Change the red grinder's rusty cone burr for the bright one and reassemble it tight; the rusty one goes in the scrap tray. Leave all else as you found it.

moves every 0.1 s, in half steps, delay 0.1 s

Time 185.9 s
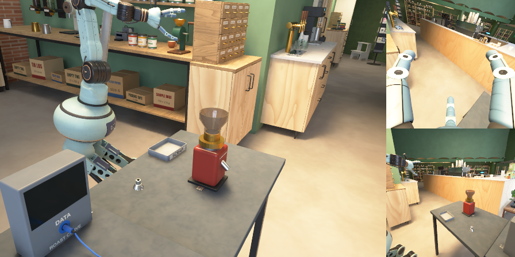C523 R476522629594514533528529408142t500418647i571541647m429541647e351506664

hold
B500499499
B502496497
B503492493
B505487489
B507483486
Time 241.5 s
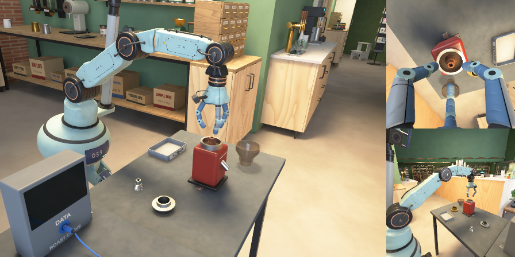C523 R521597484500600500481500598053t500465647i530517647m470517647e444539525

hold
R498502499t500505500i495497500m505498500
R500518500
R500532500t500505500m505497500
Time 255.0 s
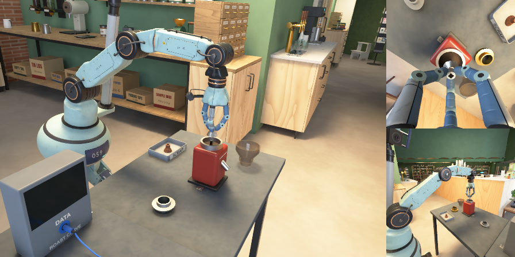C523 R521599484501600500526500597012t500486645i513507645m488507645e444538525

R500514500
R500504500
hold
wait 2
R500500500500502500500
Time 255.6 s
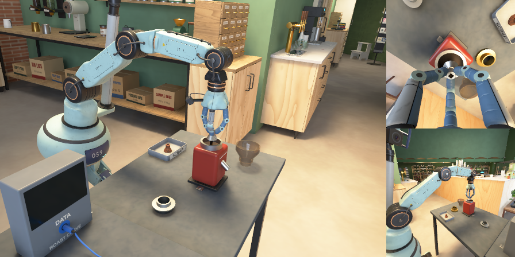C523 R521602484501600500526500597012t500486645i513507645m488507645e444538526

R498500499
R498504499
R501508498
R501512498
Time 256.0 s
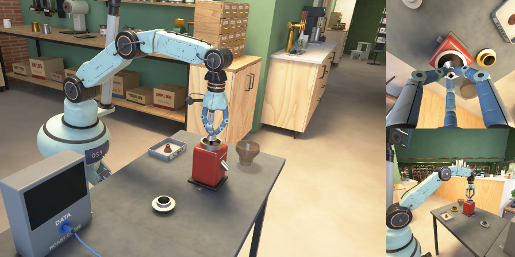C523 R521602484501600500527500596012t500486645i513507645m488507645e443538526

R500512500
R499510502
R499510502
R500512500
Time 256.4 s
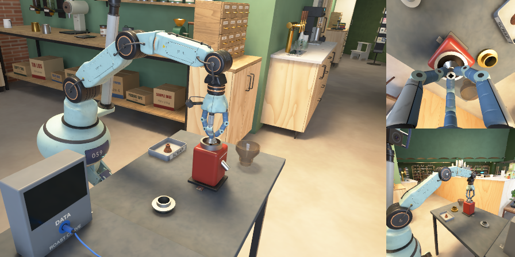C523 R521605484501600500527500596012t500486645i513507645m488507645e444538525

R501510498
R500510500
R500512500
R500512500
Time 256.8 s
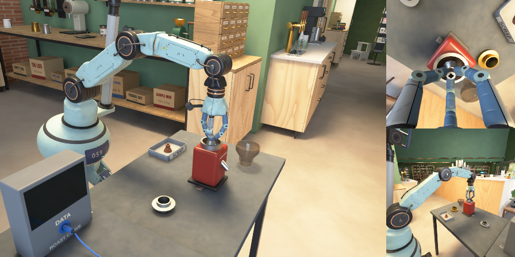C523 R521607484501600500527500596012t500486645i513507645m488507645e444538525

R500510500
R500510500
R500500500
hold
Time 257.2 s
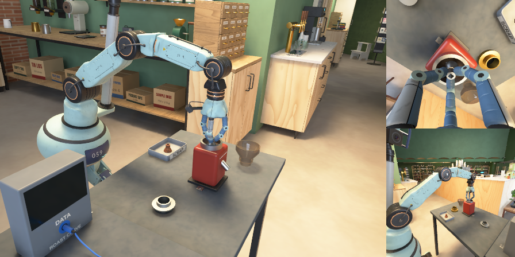C523 R521609484501600500527500596012t500486645i513507645m488507645e444539525

hold
hold
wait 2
Rt500515492i479490487m520489487
Rt500505498i492496497m507496497
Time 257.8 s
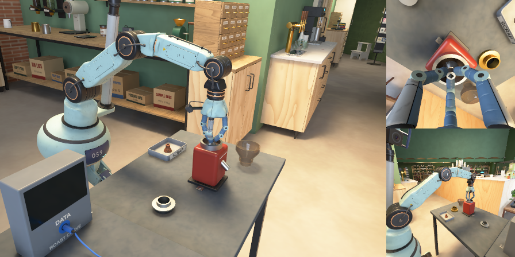C523 R521609484501600500527500596012t500486645i513508645m488507646e444539525

Rt500499500i501500500m499500500
Rt500497500i503501500m498501500
Rt500495500i504502500m496502500
Rt500493500i506503500m494504500
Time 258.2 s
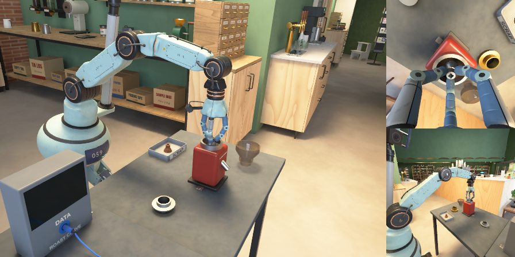C523 R521609484501600500527500596017t500484645i515509646m486508646e444539525

Rt500494501
Ri503502501
hold
hold
R500478500t500487500i510506500m489506500
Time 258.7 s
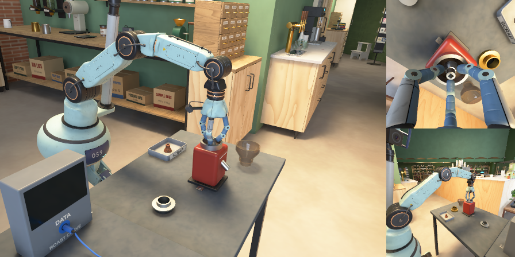C523 R521609484501600500527500596030t500477646i520512646m480511646e444539525

R497460498t500485500i512507500m487508500
R484460481500504500500
R469474464500510500500i506504500
R453498445502514501500
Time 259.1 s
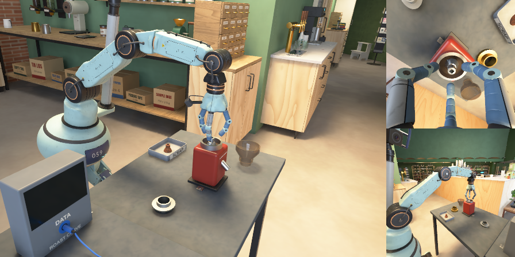C523 R519603482501600499528500596055t500464646i530517647m469518646e443538525

R442516433502516501500
R438530428500518500500
R442536430500518500500
R442542430499518502500
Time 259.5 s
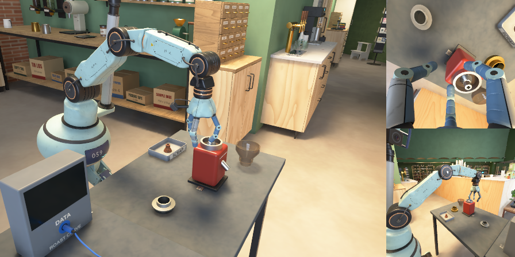C523 R508605469501600500539499592060t500462646i533519647m467519646e437535520

R442546433499516502500
R442552433499516502500
R444554437500516500500
R451556441500514500500
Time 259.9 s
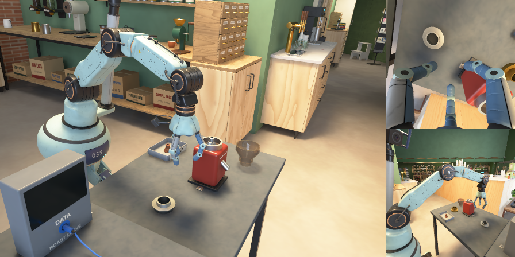C523 R495615454500600500550500586060t500462646i533519647m467519646e433536513

R456558447499512502500
R467556460499510502500
R476552471498506499500
R484544484498504499500
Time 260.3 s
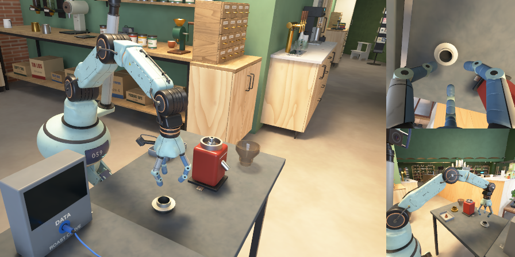C523 R486627443500600500558500581060t500462646i533519647m467519646e431541506

R491536491
R498520496
R498506499
hold
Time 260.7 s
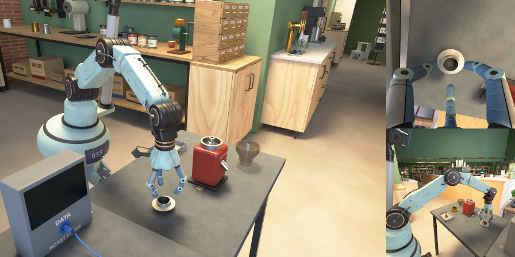C523 R483635440500600500560500580060t500462646i533519647m467519646e431543504

hold
R500516500
R500532500
R500538500
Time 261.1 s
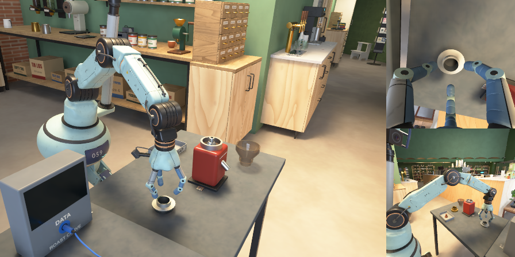C523 R483636440500600500560500580060t500462646i533519647m467519646e431543504

R500536500
R500530500
R499522502
R500510500
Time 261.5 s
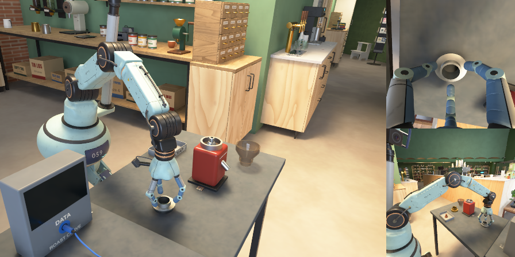C523 R483644440500600500560500580060t500462646i533519647m467519646e432547502

R500504500
hold
hold
Rt500505500i495497500m505497500
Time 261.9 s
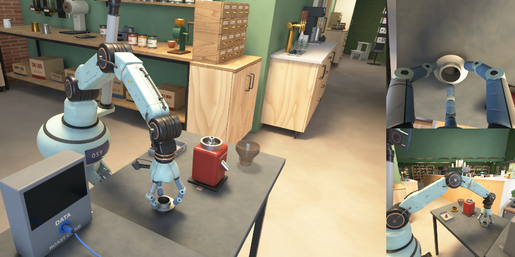C523 R483645441500600500560500580060t500462646i533519647m467519646e433547502

Rt500511500i489494500m510494500
Rt500511500i489494500
Ri497498499
Rt500505498i492495496m507496497
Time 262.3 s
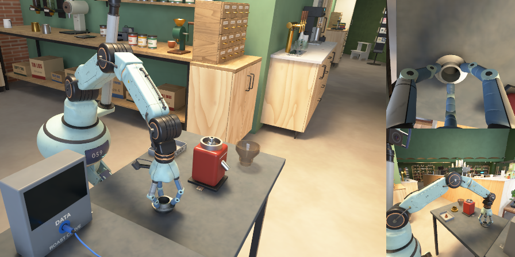C523 R483645441500600500560500580043t500471647i526515647m474515647e433547502

Rt500514494i480488490m518489491
Rt500522489i471483483m528484484
hold
R500498500i472484484
Rt500520491
